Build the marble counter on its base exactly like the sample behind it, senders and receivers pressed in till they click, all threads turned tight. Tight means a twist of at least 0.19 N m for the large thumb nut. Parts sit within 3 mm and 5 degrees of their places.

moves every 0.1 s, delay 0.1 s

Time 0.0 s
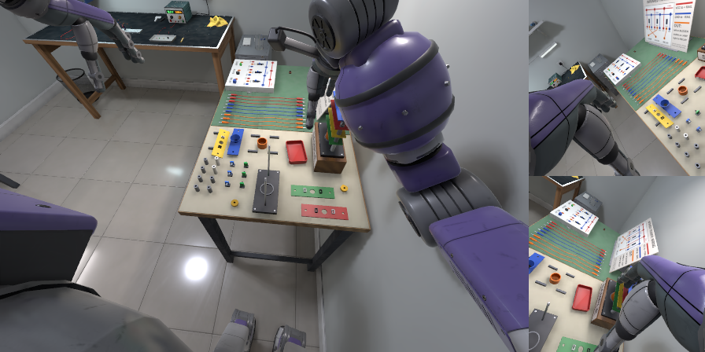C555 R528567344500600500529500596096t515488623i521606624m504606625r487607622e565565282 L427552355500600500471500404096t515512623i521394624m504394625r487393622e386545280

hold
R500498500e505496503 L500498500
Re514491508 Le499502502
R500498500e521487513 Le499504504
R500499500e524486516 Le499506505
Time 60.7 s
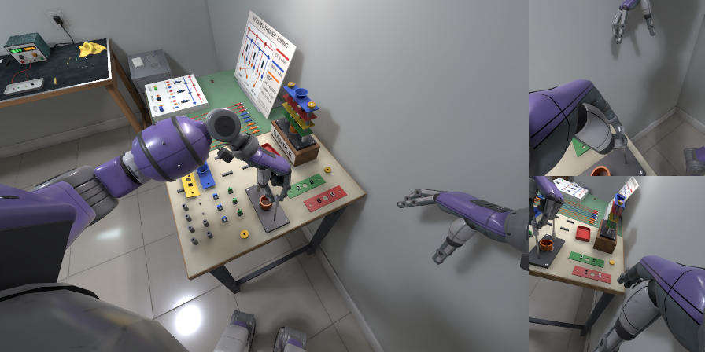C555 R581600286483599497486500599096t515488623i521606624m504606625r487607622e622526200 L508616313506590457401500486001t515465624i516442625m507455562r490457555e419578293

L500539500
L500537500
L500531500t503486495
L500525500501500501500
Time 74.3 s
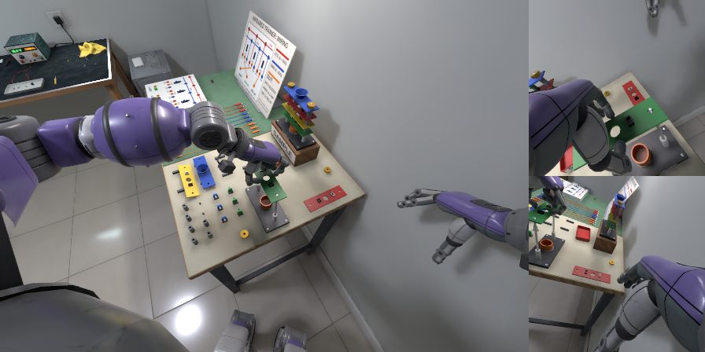C555 R581600286483599497486500599096t515488623i521606624m504606625r487607622e622526200 L503611325505599489408500460025t516480607i517427608m506455563r490457556e407554301

hold
L500508500
L500518500
L500529500
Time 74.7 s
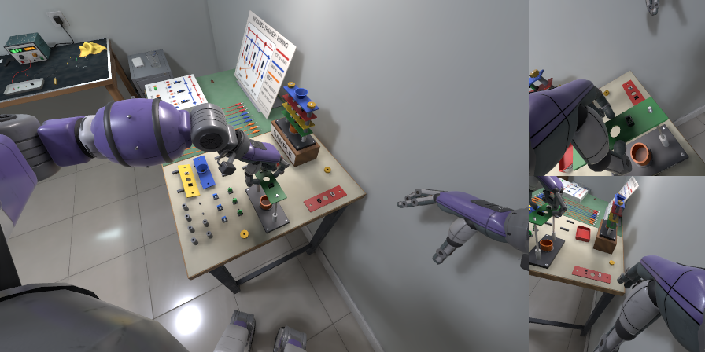C555 R581600286483599497486500599096t515488623i521606624m504606625r487607622e622526200 L502613325504599489408500460025t516480607i517427608m506455563r490457556e407554301

L500536500
L500538500
L500536500
L500529500
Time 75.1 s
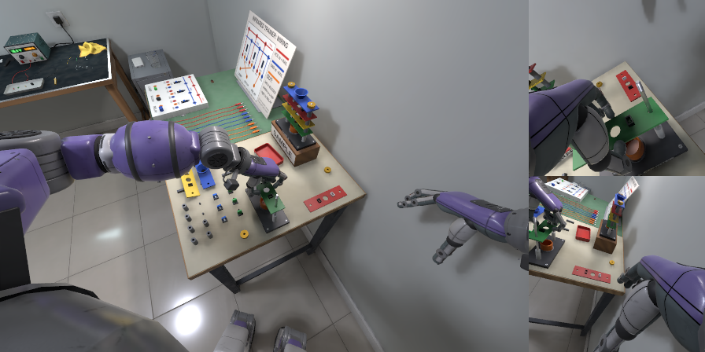C555 R581600286483599497486500599096t515488623i521606624m504606625r487607622e622526200 L503628325505599489408500460025t516480607i517427608m506455563r490457556e410561299

L500524499
L500517500
L500512500500501500500
L500506500
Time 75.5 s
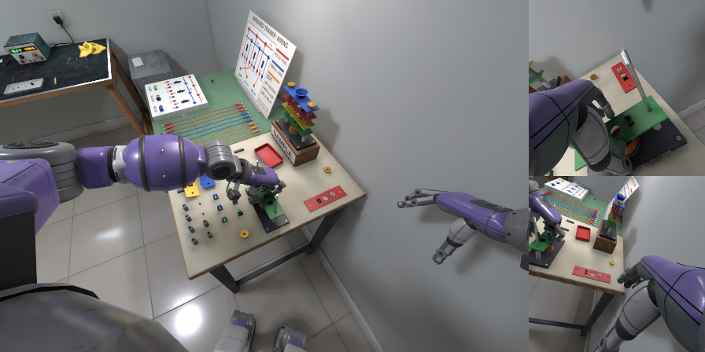C555 R581600286483599497486500599096t515488623i521606624m504606625r487607622e622526200 L503636325504599489408500460025t516480607i517427608m506455563r490457556e412564299

hold
hold
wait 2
Lt500497499i500503500
L500500501500499500500t501500500i500501500
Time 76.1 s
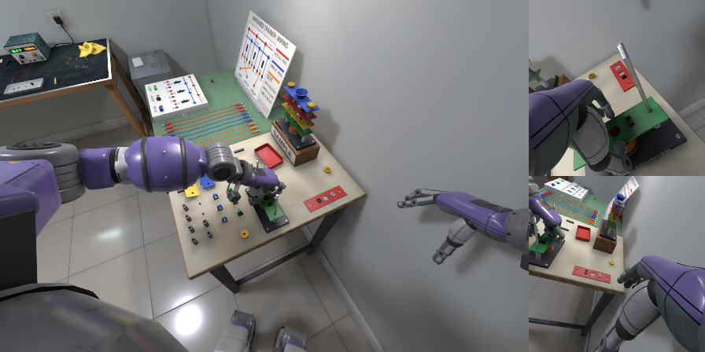C555 R581600286483599497486500599096t515488623i521606624m504606625r487607622e622526200 L503637325504599489408500461025t516480607i517427608m506455563r490457556e412565299

Lt500501500i500499500
L500501500500500500500t499502500i500498499
Lt499503500i500497500
Lt499504500i499496500m500501505r500502504
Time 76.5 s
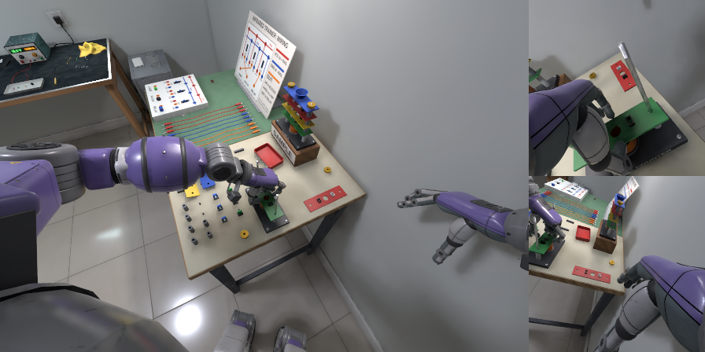C555 R581600286483599497486500599096t515488623i521606624m504606625r487607622e622526200 L503637325504599489408500460027t516482607i516425607m506455563r490457556e412565299

Lm500502507r500501505
Lt500501500m500502507r500501505
L500498500m500500506r500501505
L497487498501500500500m500500504r500501505
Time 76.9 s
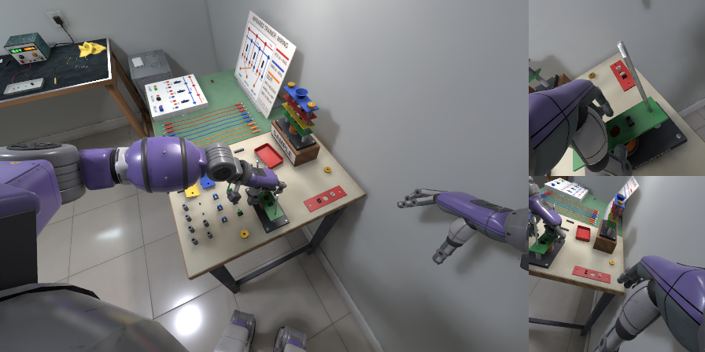C555 R581600286483599497486500599096t515488623i521606624m504606625r487607622e622526200 L503637325504599489408500460030t516485607i516422608m506457570r490458561e412565299

L490478495503501501500m500500503r500501504
L473482488508500504500
L457492482513499506500
L454500481514499506500
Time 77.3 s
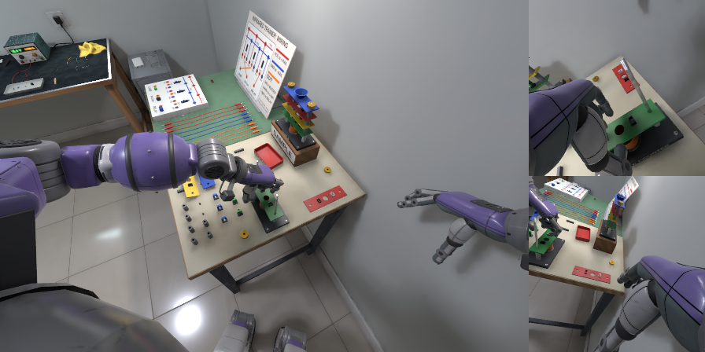C555 R581600286483598497486500599096t515488623i521606624m504606625r487607622e621526200 L495631322501600497408500460030t516485607i516422608m506457574r490460566e401560293

L459503483512500506500
L470504487509500504500
L480503491506500503500
L489502495503500502500
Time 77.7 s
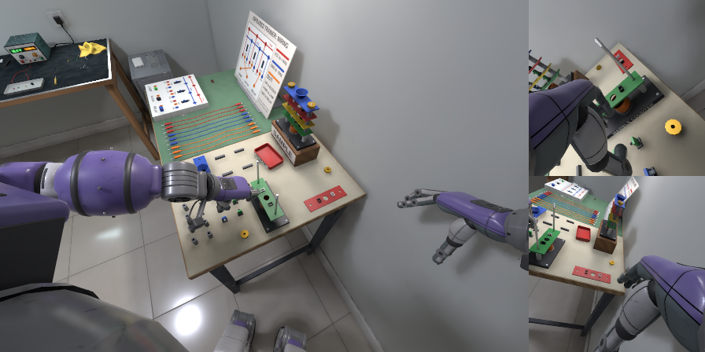C555 R581600286483598497486500599096t515488623i521606624m504606625r487607622e622526200 L479631317495599514409501460030t516485607i516422608m506457574r490460566e392555284

hold
L500501500
L501501500500500500500
hold
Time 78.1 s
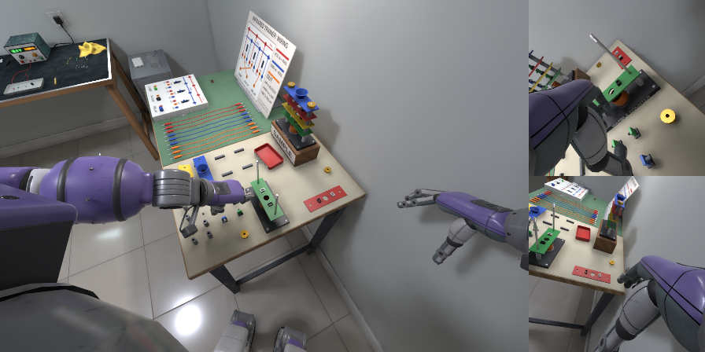C555 R581600286483599497486500599096t515488623i521606624m504606625r487607622e622526200 L478632317493599515409500460030t516485607i516422608m506457574r490460566e391555283

hold
hold
Lt501502504i499497506
Lt503508512i498488514
Lt499517516i499479515
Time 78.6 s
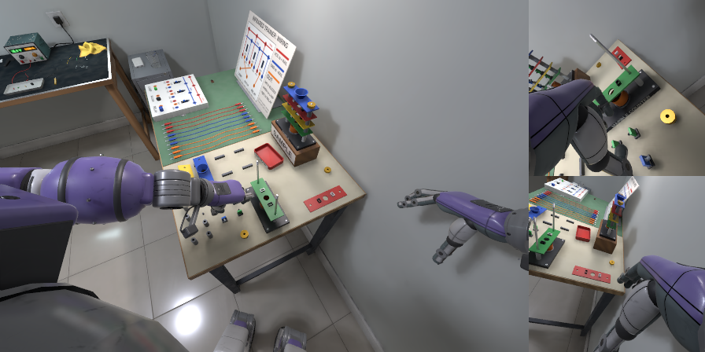C555 R581600286483599497486500599096t515488623i521606624m504606625r487607622e622526200 L478632316493599515409500460033t516486610i515419612m506457574r490460566e391555283

Lt499522511i501478508
Lt499518504i502487502
Lt500510500i501495500
Lt499505499
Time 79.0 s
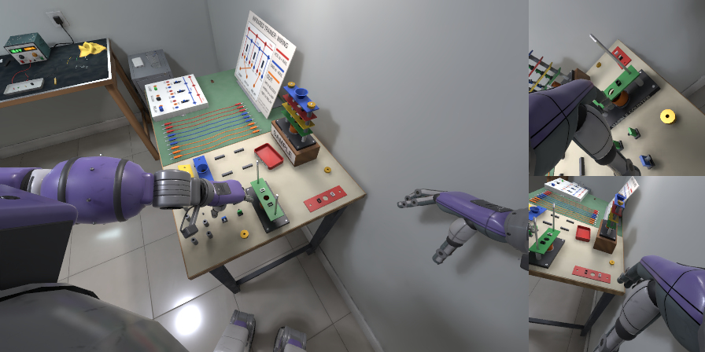C555 R581600286483599497486500599096t515488623i521606624m504606625r487607622e622526200 L478632316493599515409500460069t516509624i515394624m506457574r490460566e391555283

hold
L499500500t499494501i500503501
L498500499t500487502i500508502
L496500499501500501500t500484501i500511501
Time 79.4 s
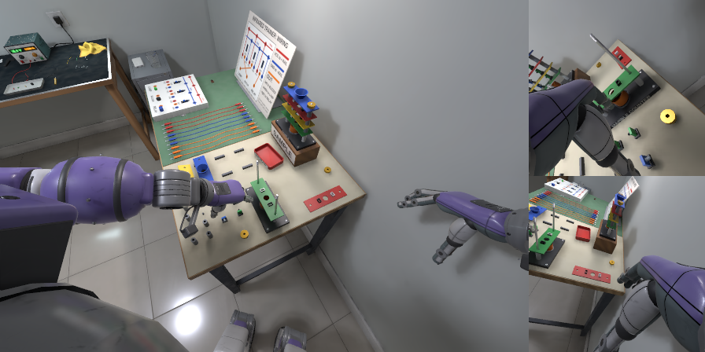C555 R581600286483599497486500599096t515488623i521606624m504606625r487607622e622526200 L477632316493599515409500460063t515506624i515398625m506457574r490460566e391555283

L496500498t500488500i500513500
L495500498501500501500t500490500i500511500
L495500498502500501500t500489500i500512500
L495500498t500486500i500513500
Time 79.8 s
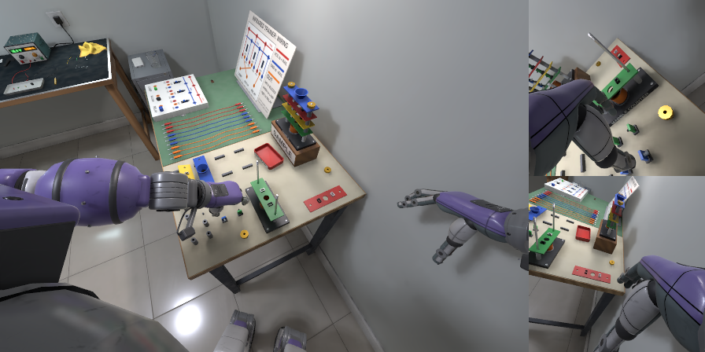C555 R581600286483599497486500599096t515488623i521606624m504606625r487607622e622526200 L475632316492598517409500460040t515490625i515414625m506457574r490460566e390554282

L495501498502499501500t500488500i500512500
L494501498t500491500i500512500
L493501498502500501500i500507500
L493501497502500501500t500498499i500504499r500500499
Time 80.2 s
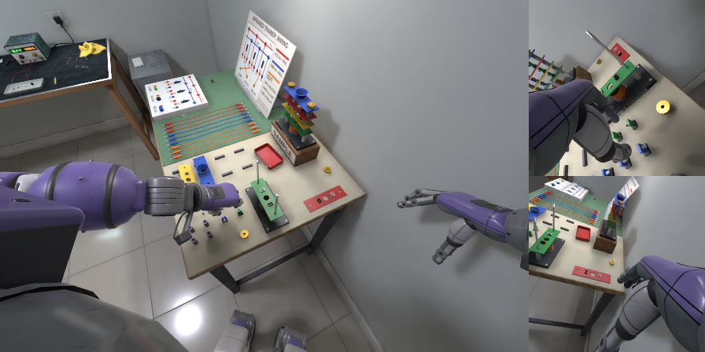C555 R581600286483598497486500599096t515488623i521606624m504606625r487607622e622526200 L473632315491598520409500459020t515478625i515429625m506457574r490460566e389553281

L493503496502500501500i500501500r500500501
L494505497502500501500r500500501
L495507498502500501500t500496500i500504500r500500499
L496507498t500500501i500501500r500500499
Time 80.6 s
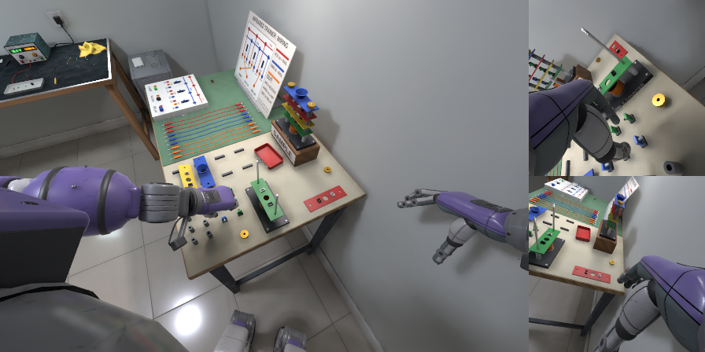C555 R581600286483599497486500599096t515488623i521606624m504606625r487607622e622526200 L470634314489597523409500459018t515476624i516430625m506457574r490460566e388553279

L497507498501500500500
L498508499t500496499i500505499m500500499
L499507500t500498500i500501500m500500501r500500501
L499507500t500497500i500502500m500499500
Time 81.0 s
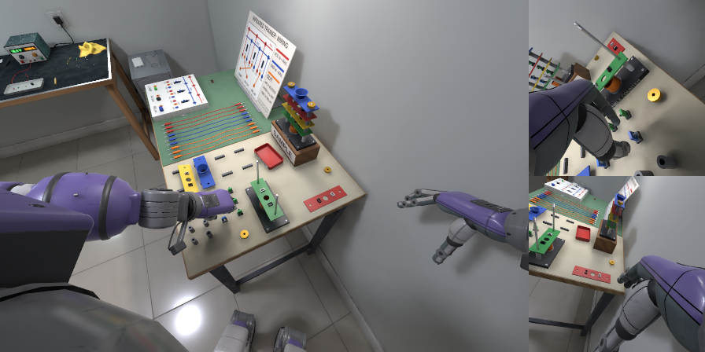C555 R581600286483599497486500599096t515488623i521606624m504606625r487607622e622526200 L469637314489597524409500459013t515474624i516434625m506457573r490460566e388554278

L500506500t500494499i500505499m500499498r500500498
L500506500t500499500i500501500m500499500r501500500
L500505500t499502500i499498500m500500501r500500501
L500505500i499497501r500500501
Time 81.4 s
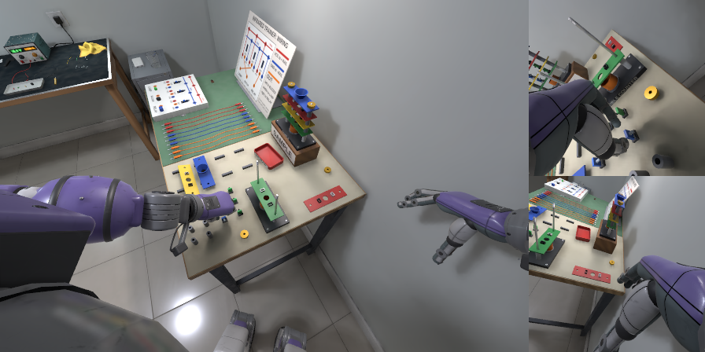C555 R581600286483599497486500599096t515488623i521606624m504606625r487607622e622526200 L469639314490597523409500459012t515472624i516434625m506456573r490460566e388556278

L500505500
L500505500
L500504500
L500503500
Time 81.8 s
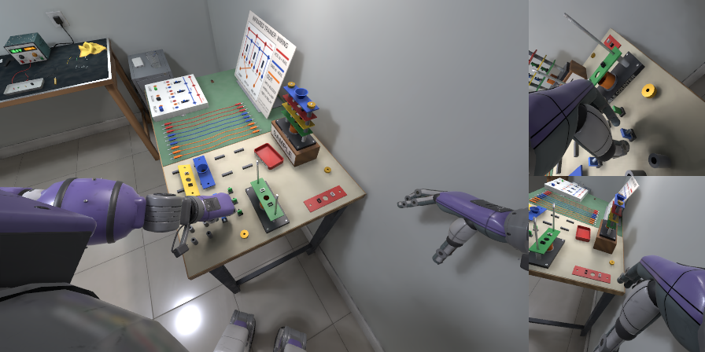C555 R581600286483599497486500599096t515488623i521606624m504606625r487607622e622526200 L469641314490597523409500459014t515474624i515433626m506456574r490460566e389557278

L500503500
L500503500e502500503
L500503500
L500502500
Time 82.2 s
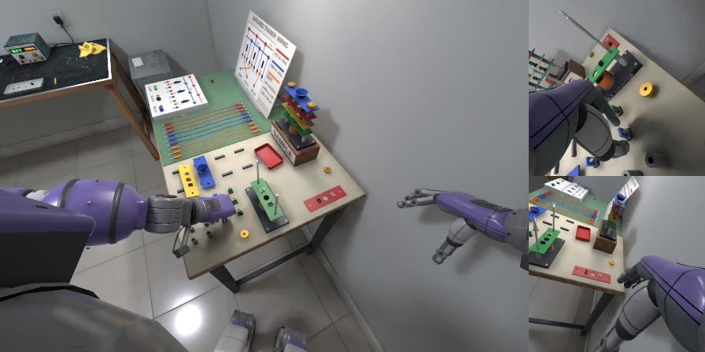C555 R581600286483599497486500599096t515488623i521606624m504606625r487607622e622526200 L469642314489597524409500459014t515474624i515433626m506456574r490460566e389557279

L500503500
L500503500
hold
hold
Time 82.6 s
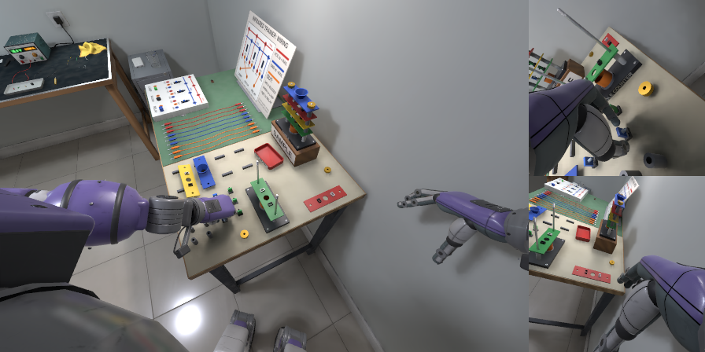C555 R581600286483599497486500599096t515488623i521606624m504606625r487607622e622526200 L469644314490597523409500459014t515474624i515433626m506456574r490460566e390558278

hold
Lt500495500i500506500
L500499501500501501500
Li500506500
L500500501500500500500t500496500i501506500
Li501506500
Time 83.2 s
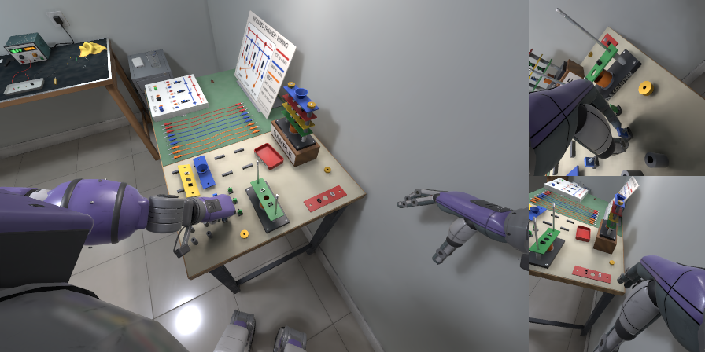C555 R581600286483599497486500599096t515488623i521606624m504606625r487607622e622526200 L469643314489597524408499460007t515469624i515439626m506456574r490460566e390557279

Lt500497500i501506500
Li501505498
Lt501491497i501510496m500500498r500500498
Lt502484494i503516493m500500497r500500497
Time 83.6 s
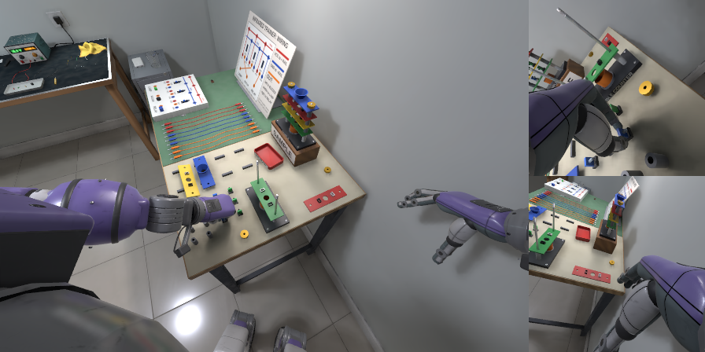C555 R581600286483599497486500599096t515488623i521606624m504606625r487607622e622526200 L469643314489597524409500459004t515468625i516443626m506456574r490460566e390558279

Lt502483494i503516494m500500497r500500497
L500498499i503517494m500500497r500500497
L501488500i502517493m500500497r500500497
L504476502i502518493m500500497r500500497
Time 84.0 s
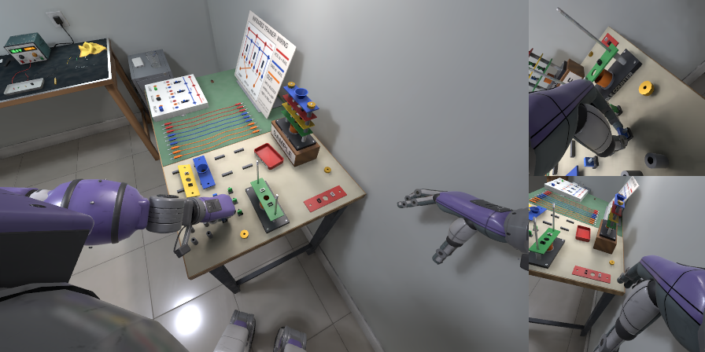C555 R581600286483598497486500599096t515488623i521606624m504606625r487607622e622526200 L469643314489597524409500459002t515466624i517443626m506456570r490460562e389557279

L515467509m500500497r500500497
L526464517
L534462522500500500500t502484495i503517493m500500497r500499497
L535462522
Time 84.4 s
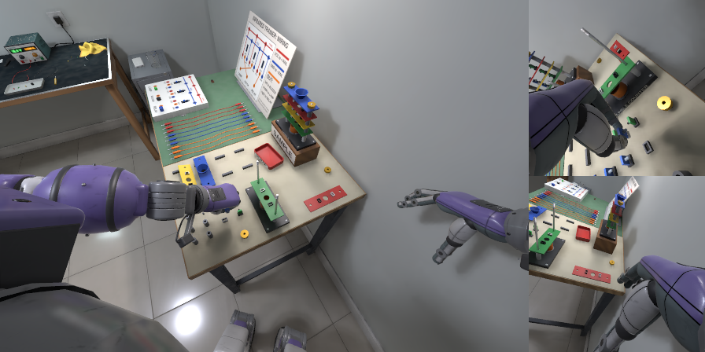C555 R581600286483599497486500599096t515488623i521606624m504606625r487607622e622526200 L477629319489597524409500459002t515467624i516443626m507456567r490460558e392555285

L536462522m500500497
L536465522r500499499
L537481523
L534499522e532513524
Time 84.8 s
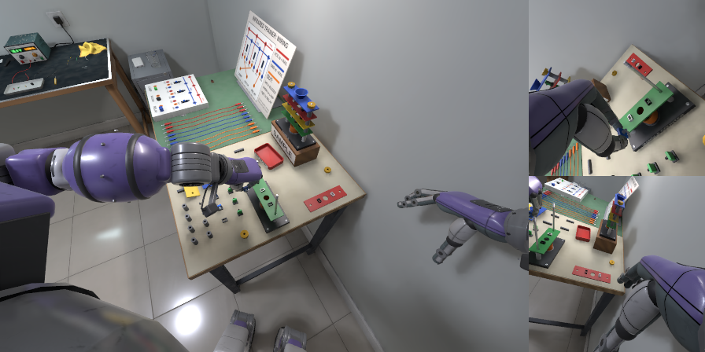C555 R581600286483599497486500599096t515488623i521606624m504606625r487607622e622526200 L490616326489597524409500459002t515467624i516443625m507456564r490458556e400558293

L522518514e523514512
L509529506e512514501
L501529501e505512495
L500521500
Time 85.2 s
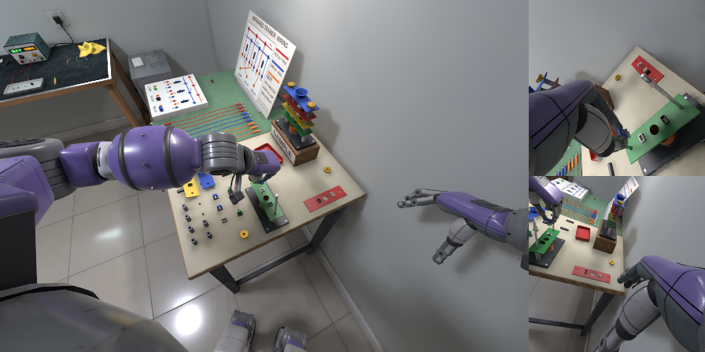C555 R581600286483599497485500599096t515488623i521606624m504606625r487607622e621526200 L500622332489597523409499459002t515467624i516443625m507456564r490458556e410564298

L500511500
hold
hold
hold
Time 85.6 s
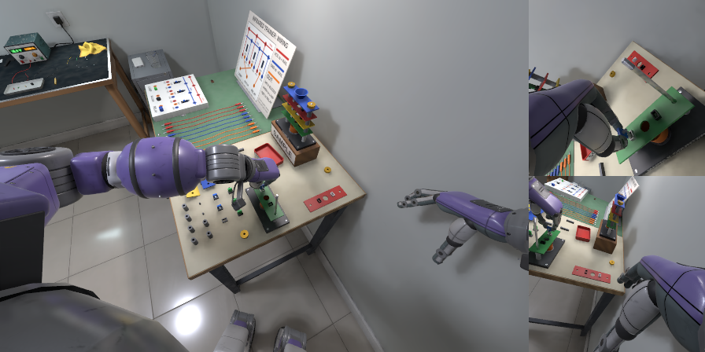C555 R581600286483599497486500599096t515488623i521606624m504606625r487607622e622526200 L500627332489597524409500459002t515467624i516443625m507456564r490458556e410566297

L501500501499498501500
L502502501499496502500
L502503501
L500505500
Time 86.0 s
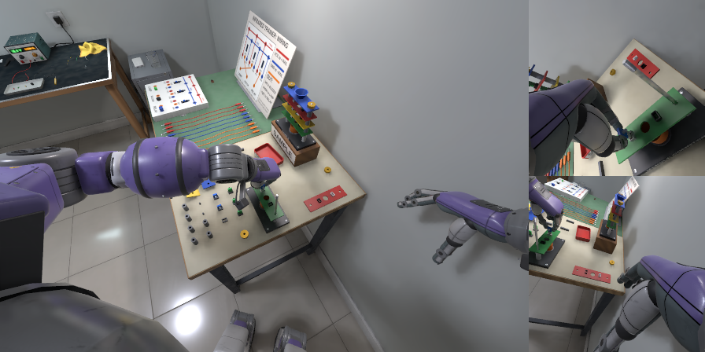C555 R581600286483599497486500599096t515488623i521606624m504606625r487607622e621526200 L500627332487597522410498456002t515467624i516443625m507456564r490458556e412567297

L499504500500499499500
L499504498500498499500
L500505498500497499500
L500505498
